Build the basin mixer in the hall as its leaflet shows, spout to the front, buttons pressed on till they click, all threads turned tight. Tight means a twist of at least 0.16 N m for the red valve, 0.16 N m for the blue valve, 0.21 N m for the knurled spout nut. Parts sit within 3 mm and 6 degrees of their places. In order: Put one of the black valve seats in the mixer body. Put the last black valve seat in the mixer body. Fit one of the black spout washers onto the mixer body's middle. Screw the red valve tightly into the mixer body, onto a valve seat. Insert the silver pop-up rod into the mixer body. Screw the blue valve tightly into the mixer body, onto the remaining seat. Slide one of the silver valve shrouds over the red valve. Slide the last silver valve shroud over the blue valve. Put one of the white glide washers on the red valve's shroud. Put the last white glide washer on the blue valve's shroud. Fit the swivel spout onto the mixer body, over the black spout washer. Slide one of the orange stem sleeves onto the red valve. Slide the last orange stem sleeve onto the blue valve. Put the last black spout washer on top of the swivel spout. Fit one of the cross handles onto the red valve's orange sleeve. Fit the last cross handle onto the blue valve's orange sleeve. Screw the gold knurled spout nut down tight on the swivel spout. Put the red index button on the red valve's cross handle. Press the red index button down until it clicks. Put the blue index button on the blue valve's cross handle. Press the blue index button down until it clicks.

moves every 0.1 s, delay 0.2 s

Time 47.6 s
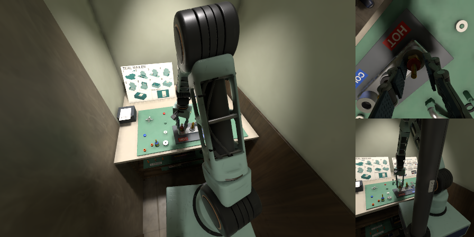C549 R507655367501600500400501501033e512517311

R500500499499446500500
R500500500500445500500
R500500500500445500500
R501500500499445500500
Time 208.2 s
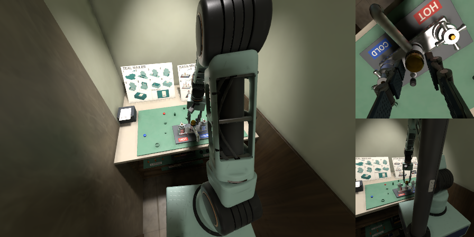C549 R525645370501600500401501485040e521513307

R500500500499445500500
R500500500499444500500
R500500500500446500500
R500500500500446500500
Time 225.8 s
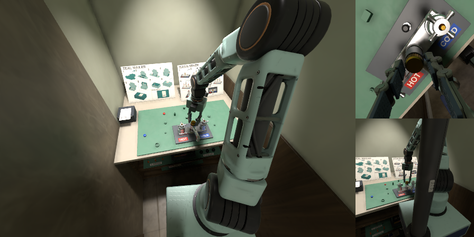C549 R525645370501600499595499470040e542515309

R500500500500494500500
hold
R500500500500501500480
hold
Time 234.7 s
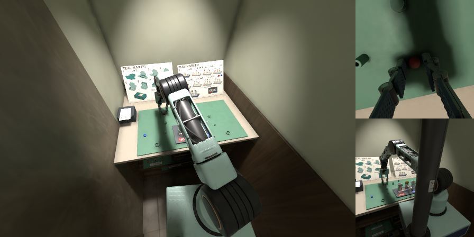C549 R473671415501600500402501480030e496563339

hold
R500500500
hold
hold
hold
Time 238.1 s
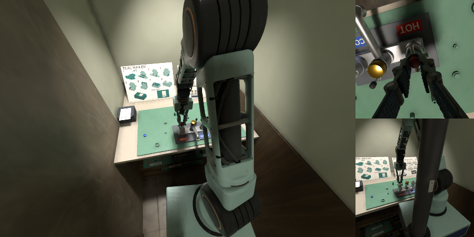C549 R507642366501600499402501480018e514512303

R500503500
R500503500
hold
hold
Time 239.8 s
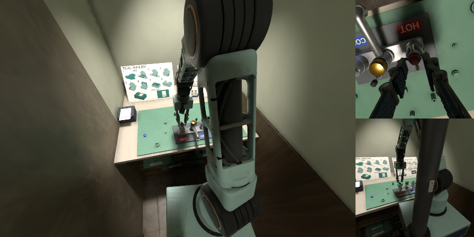C549 R507640367501600500402501480030e515511302

hold
hold
hold
hold
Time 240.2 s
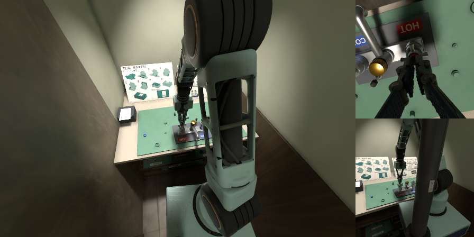C549 R507640367501600500402501480000e515511302

R500503500
R500506500
R501507500
R501507500
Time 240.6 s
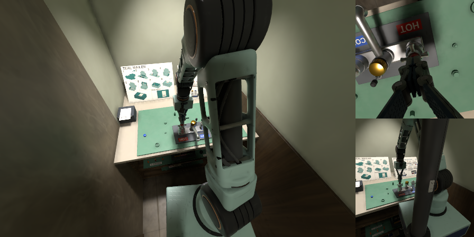C549 R507642367501600500402501480000e514512303

R500508500
R500510500
R500512500
R500514500
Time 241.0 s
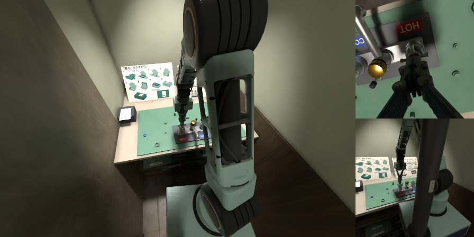C549 R507642367501600500402501480000e514512304

hold
hold
R500502500
R499492500499500500525
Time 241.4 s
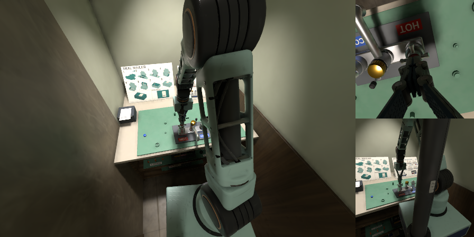C549 R507642367501600500402501480000e514512304

R490485499
R479484498
R463494498
R451503498
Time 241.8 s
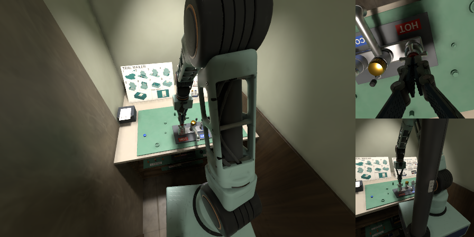C549 R502638366501600500402501480019e514511301

R446510497
R445513497
R446516497
R447518497
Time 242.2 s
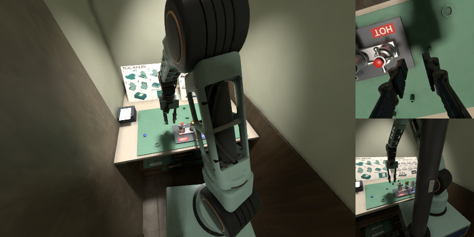C549 R480641365501600499402501480031e504515302

R448520497e469518506
R449521497
R453524497
R458525498
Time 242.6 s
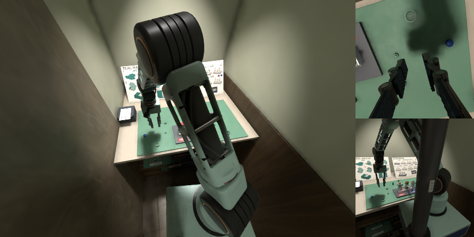C549 R457650364502600499402501480031e490523306

R469524498
R483519499
R494510500
hold
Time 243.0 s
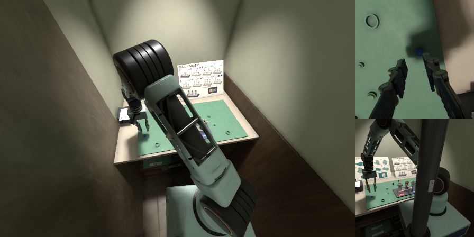C549 R444660363502600499402501480031e481532309

R500500500
hold
R500501500
R500507500
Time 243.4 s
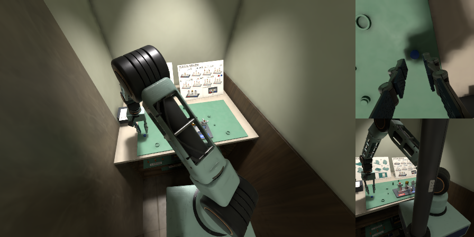C549 R443661363501600500402501480031e481533309

R500514500
R501520500
R501521499
R500517499
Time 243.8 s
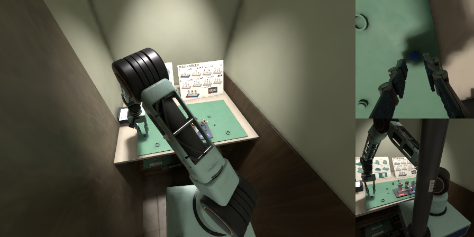C549 R444666363501600500402501480031e480535311

R500511500
R500505501
hold
hold
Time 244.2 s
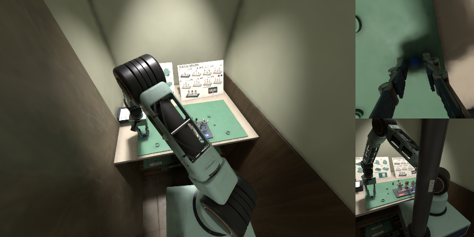C549 R444671363501600500402501480031e478538312

R500500500500500500478
hold
hold
hold
hold
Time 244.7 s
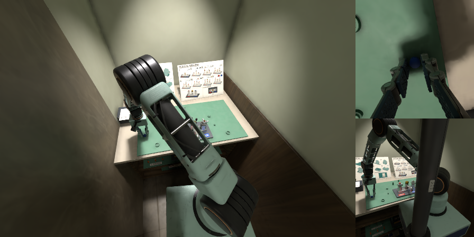C549 R444671363501600500402501480018e478538312

hold
hold
hold
R502488500
R506475500
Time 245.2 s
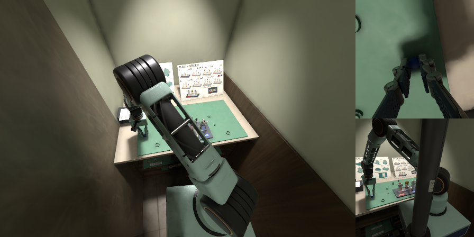C549 R444671363501600500402501480017e478538312

R517465501
R529463503
R539465504
R544470505
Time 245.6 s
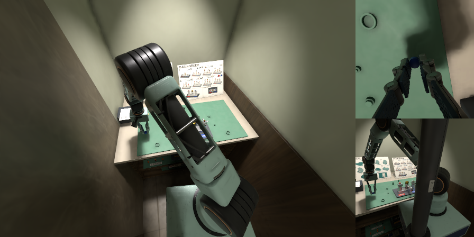C549 R451658364500600500402500480017e486528308

R547475505
R549479506
R550481506
R550483506
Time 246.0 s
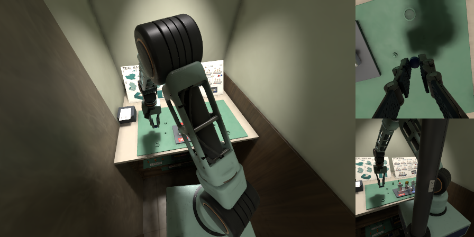C549 R471646366500600500402500480017e499518305

R552485506
R553488505
R553489506
R552490506
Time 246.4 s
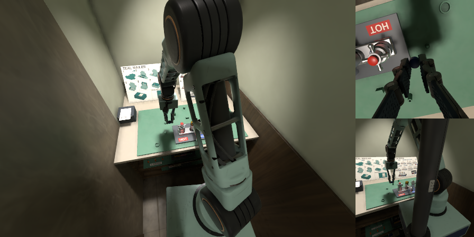C549 R497639368500600500402500480017e510513303

R552493506
R553495506
R553497506e514499503
R554499506
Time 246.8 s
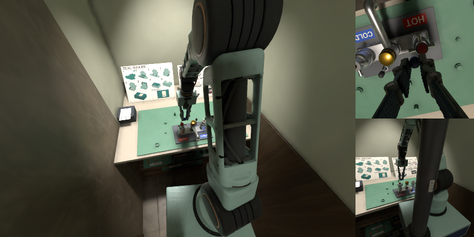C549 R519636371500600499402500480017e520511302

R551504506
R547508506
R532513504
R517514502
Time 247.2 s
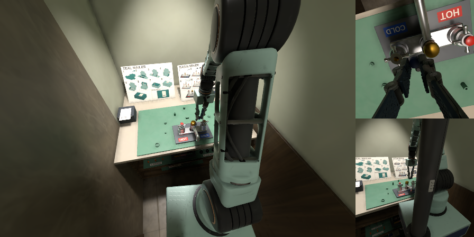C549 R540638373500600499402500480017e526512306

R507509501
hold
R500500499
hold
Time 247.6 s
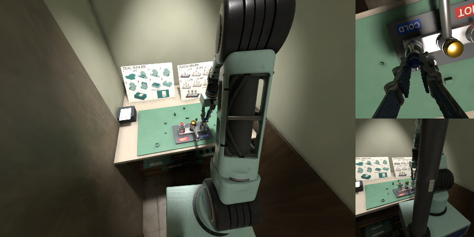C549 R544641374500600499402500480017e528514309

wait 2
R500501500
R500502500
R500504500
R500504500
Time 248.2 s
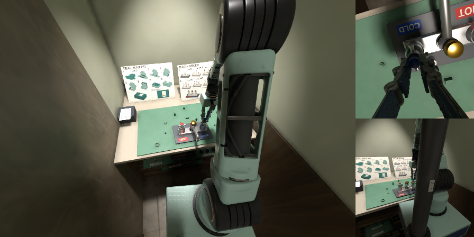C549 R543642374500600499402500480017e528514309

R500504500
R500503500
R500503500
R500503500
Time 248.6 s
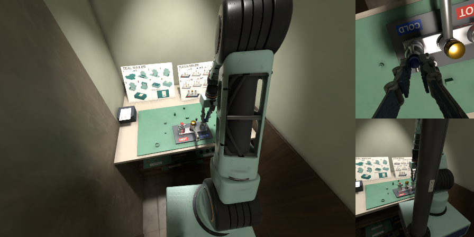C549 R543643374500600499402500480017e528514310

R500502500
R500501500
hold
hold
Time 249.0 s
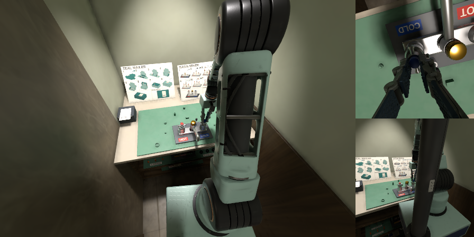C549 R543644374500600499402500480017e528515311

R500500500500500500512
hold
hold
hold
R500499500
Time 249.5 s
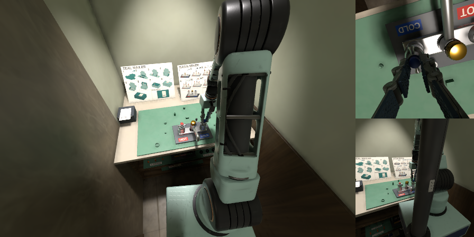C549 R543644374500600499402500480029e528515311

R500493500
R500488500
R500491500
R500497500
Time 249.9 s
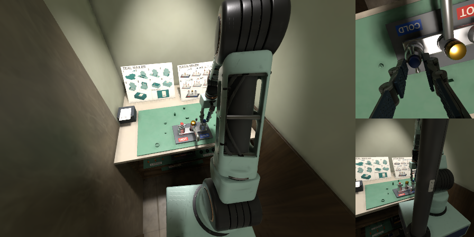C549 R543642374500600499402500480029e528514309

hold
R500500500500500500470
hold
hold
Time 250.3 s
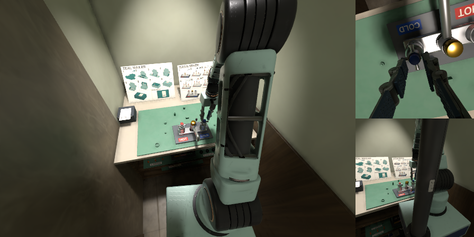C549 R543641374500600499402500480028e528514309

hold
hold
hold
hold
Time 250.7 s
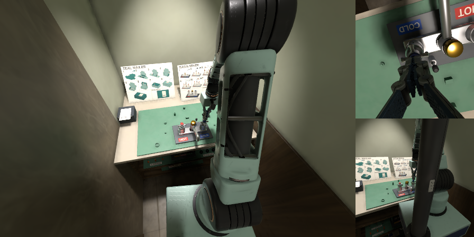C549 R543641374500600499402500480000e528514309

R500503500
R500506500
R500507500
R501506500
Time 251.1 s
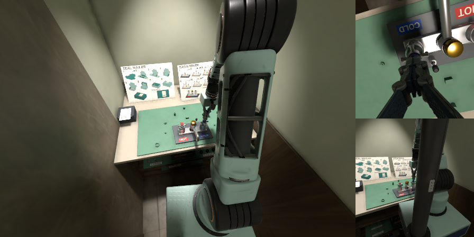C549 R543641374500600499402500480000e528514310

R501507500
R500510500
R500512500
R500513499
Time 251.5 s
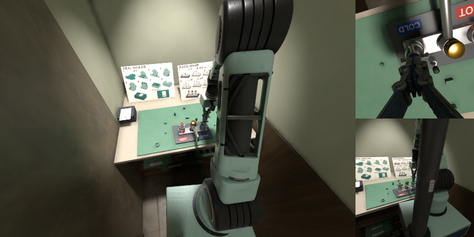C549 R544643374500600500402500480000e528514311

hold
hold
R500503499
R500492499499500500540
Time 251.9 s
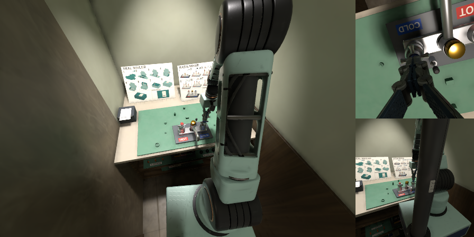C549 R544643374500600500402500480000e528514311

R495475497500500500540
R489461495500500500540
R480459492500500500540
R475464491500500500540
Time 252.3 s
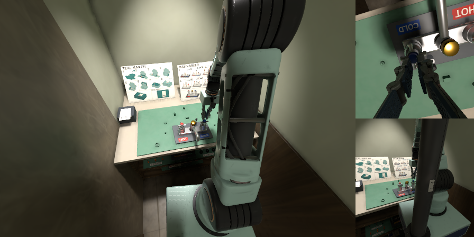C549 R540631372500600500402500480032e528510304

R472469489499500500540
R473474488499500500537
R478485491
R486495494
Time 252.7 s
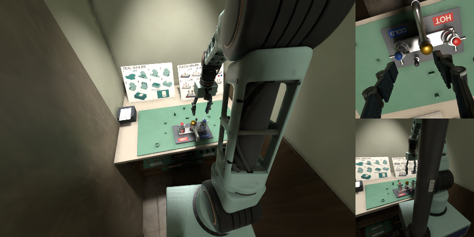C549 R530619368501600500402501480082e526505292

R493500498
R498500500
R500500500500500500500
hold
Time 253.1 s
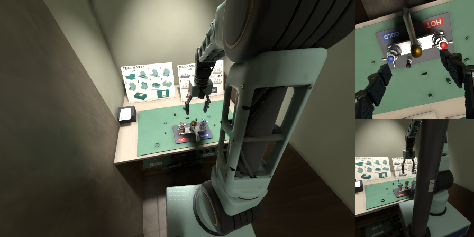C549 R526618367501600499402501480090e525505290

hold
hold
hold
hold
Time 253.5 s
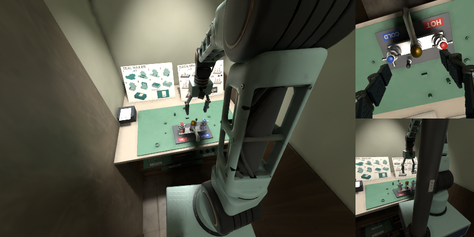C549 R526618366501600499402501480090e525505290

hold
hold
hold
hold
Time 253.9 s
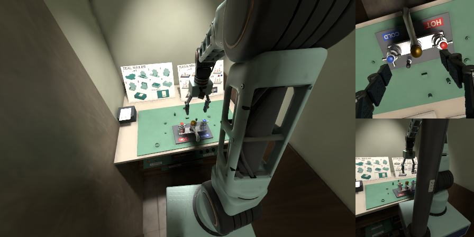C549 R526618367501600499402501480090e525505290

done
